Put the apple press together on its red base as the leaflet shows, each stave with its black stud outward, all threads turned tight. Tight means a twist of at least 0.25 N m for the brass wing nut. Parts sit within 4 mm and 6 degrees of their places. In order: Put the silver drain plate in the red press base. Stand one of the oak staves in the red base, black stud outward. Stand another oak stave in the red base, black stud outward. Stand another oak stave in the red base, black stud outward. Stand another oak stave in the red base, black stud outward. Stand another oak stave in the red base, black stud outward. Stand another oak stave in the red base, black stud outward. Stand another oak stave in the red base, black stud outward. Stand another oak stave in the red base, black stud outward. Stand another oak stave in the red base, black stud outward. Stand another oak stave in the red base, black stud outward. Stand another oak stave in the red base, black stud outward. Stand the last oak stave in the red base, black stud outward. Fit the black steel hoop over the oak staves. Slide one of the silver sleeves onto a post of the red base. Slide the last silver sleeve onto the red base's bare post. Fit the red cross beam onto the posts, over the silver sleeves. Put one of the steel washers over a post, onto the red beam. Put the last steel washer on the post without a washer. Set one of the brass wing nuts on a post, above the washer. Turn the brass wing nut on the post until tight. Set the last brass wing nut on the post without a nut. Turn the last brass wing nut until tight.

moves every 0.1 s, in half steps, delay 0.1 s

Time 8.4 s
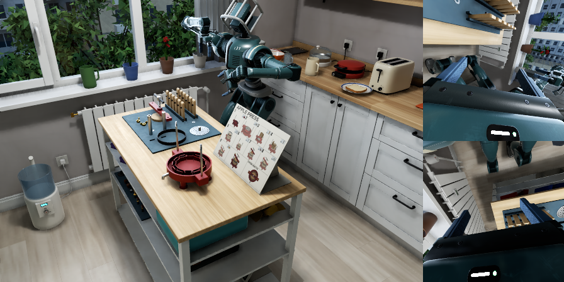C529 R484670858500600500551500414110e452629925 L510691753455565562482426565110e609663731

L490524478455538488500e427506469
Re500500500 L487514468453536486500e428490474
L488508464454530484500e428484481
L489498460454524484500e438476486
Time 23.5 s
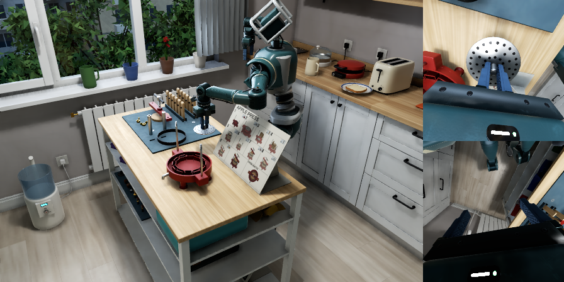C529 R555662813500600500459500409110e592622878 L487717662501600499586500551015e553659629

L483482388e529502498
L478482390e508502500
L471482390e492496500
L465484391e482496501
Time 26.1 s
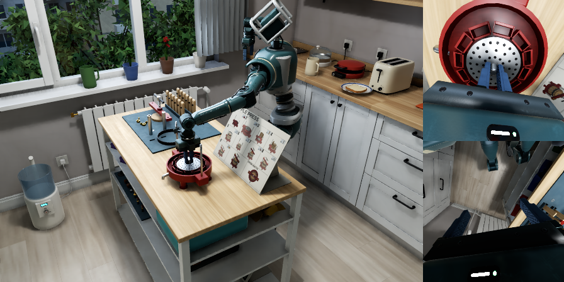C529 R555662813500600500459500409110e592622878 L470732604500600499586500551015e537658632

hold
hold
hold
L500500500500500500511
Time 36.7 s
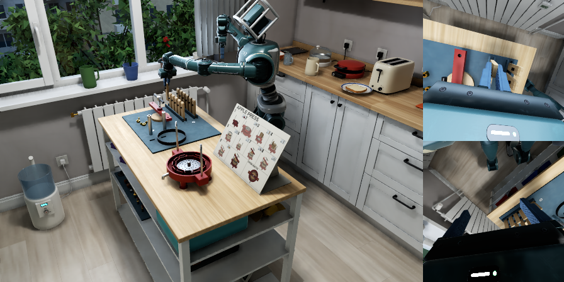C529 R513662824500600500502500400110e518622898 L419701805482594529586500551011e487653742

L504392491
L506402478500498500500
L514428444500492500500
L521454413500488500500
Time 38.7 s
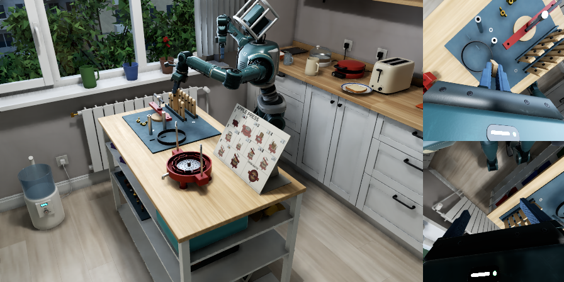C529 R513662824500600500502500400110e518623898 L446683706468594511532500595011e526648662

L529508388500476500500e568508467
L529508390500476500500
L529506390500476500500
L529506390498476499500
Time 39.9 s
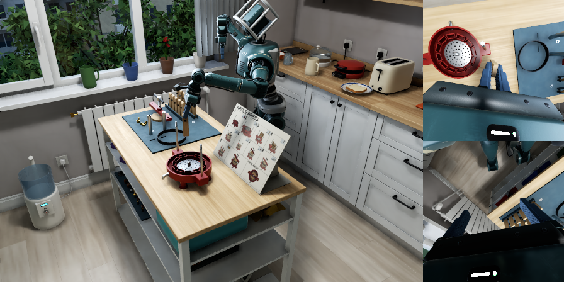C529 R513662824500600500502500400110e518622898 L465688635467594494481500598011e555654653

L529506390498476501500
L528506391498476501500
L529506388498476501500
L529508388498476501500
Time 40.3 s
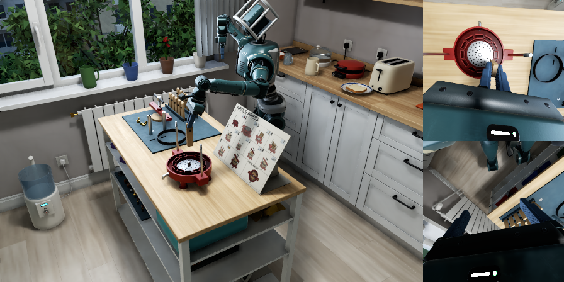C529 R513662824500600500502500400110e518622898 L472689611468594488464500593011e554654653

L528512391500476500500
L527518397500478500500e447484511
L519534420498484499500
L512546447
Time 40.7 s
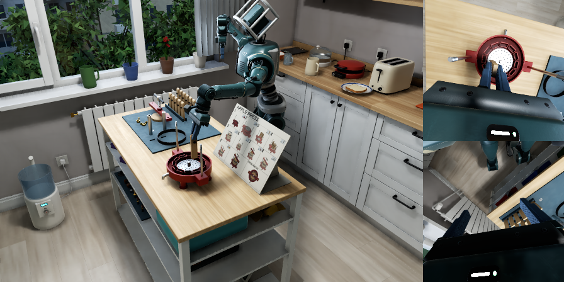C529 R513662824500600500502500400110e518622898 L478694590471594484450500587011e544652655

L505546474498498501500
L500532492
L498516501
hold
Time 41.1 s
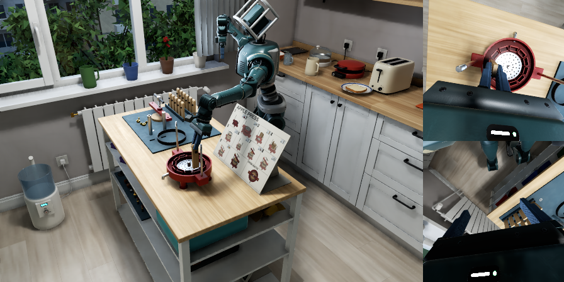C529 R513662824500600500502500400110e518622898 L479701587471594482449500586011e542654655

hold
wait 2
L501508502
L501518502501500498500
L502526501
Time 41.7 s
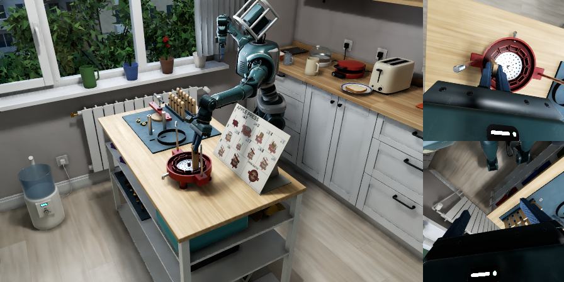C529 R513662824500600500502500400110e518622898 L479703587471594483449500586011e542655655

L501528502
L500526500
L500522500
L500514500
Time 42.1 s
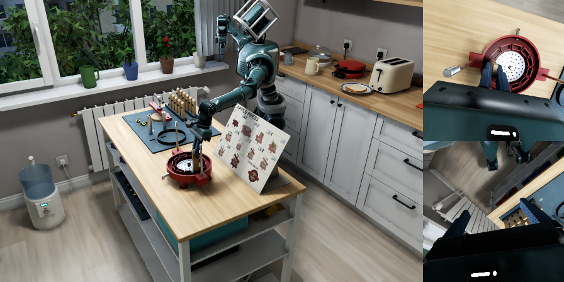C529 R513662824500600500502500400110e518622898 L479708587472594483449500586011e542656655

L500504500
hold
hold
L500500500500500500514
hold
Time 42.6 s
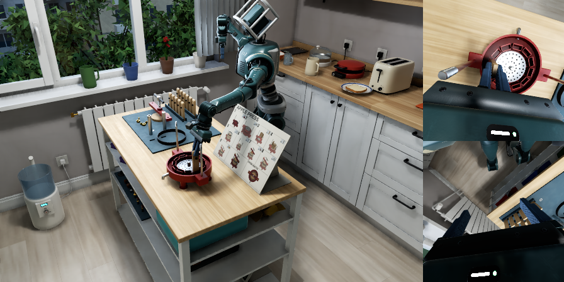C529 R513662824500600500502500400110e518622898 L479709587472594483449501586011e542656655

hold
hold
hold
hold
L500482500
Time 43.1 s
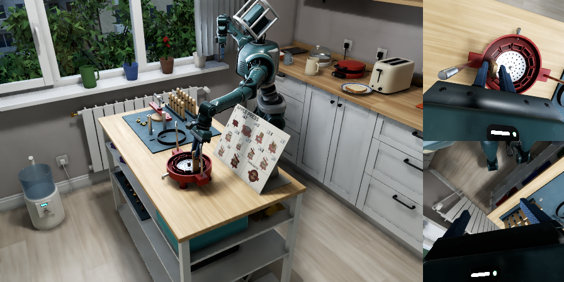C529 R513662824500600500502500400110e518622898 L479709587472594483449500586025e542656655

L499462504
L494446522500502500500
L488444545500506500500
L482460576500512500500
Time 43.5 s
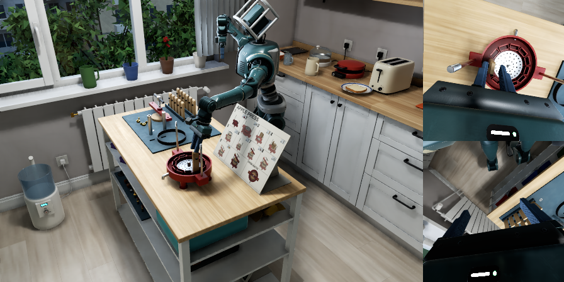C529 R513662824500600500502500400110e518622898 L478701591472594483450500587025e546654654

L477484598499520498500
L474498609501524498500
L471504612503524497500
L471506612503524497500
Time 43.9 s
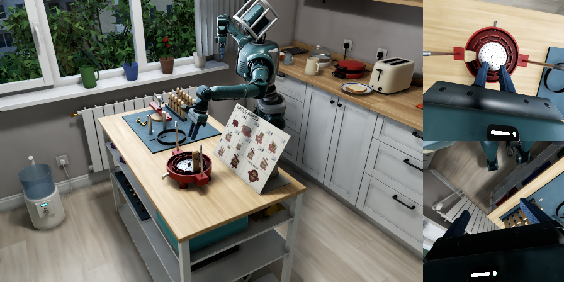C529 R513662824500600500502500400110e518622898 L473697611470595487463501593025e555655653

L473508611503526497500
L473506611501526498500
L472506609501524498500
L472506609501524498500
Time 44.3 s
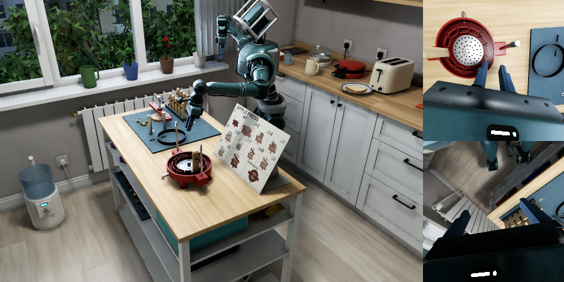C529 R513662824500600500502500400110e518622898 L467698634471595493480501598025e555655653

L472506609503526497500
L472506609503526495500
Re500502500 L472506609501524496500e462490506
L472506609499524498500
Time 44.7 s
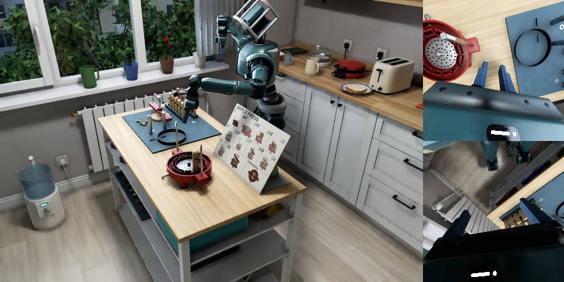C529 R513662824500600500502500400110e518622898 L461699657472596499498501600025e549655653

L472502609499524498500
L474506609501524498500
L474506607501524498500
L474506609501524498500
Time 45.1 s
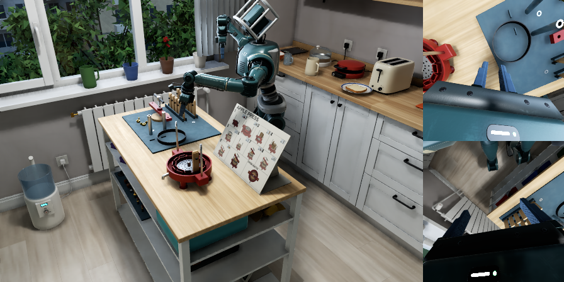C529 R513662824500600500502500400110e518623898 L455701680474597503516501599025e538653656

L474504609501524498500
L474504607499524498500e436490530
L474504607499526498500e430488538
L474504607499524498500e433488542
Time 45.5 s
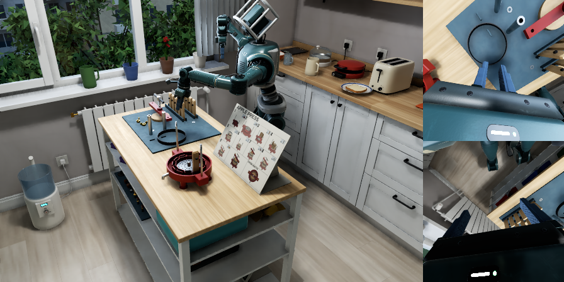C529 R513662824500600500502500400110e518622898 L449701704477597507533501594025e524651663

L474506607499524498500
L472504608499524498500
L474504607499524498500
L474504607499524498500
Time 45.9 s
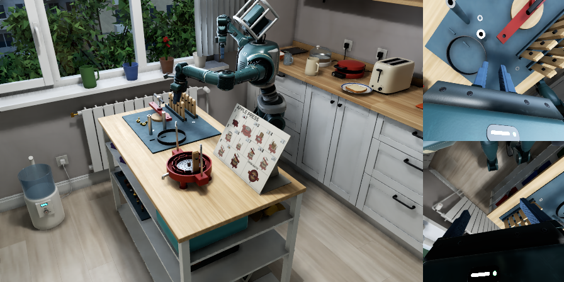C529 R513662824500600500502500400110e518623898 L443702727480597511549501587025e509650675

L474504607499524498500
L474504607499524498500
L474504607499524498503
L474504607499524498500
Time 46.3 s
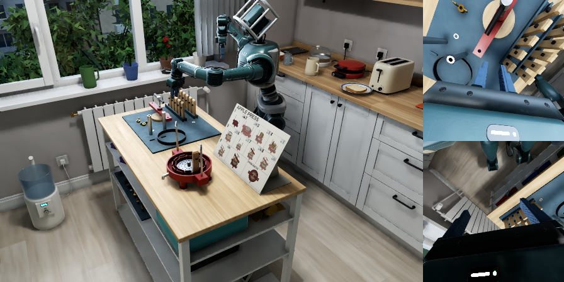C529 R513662824500600500502500400110e518623898 L437703749484598513564500577026e496651691

L474504607498524501500
L472504608498524501500
L472506608498524501500
L474508607498524499500
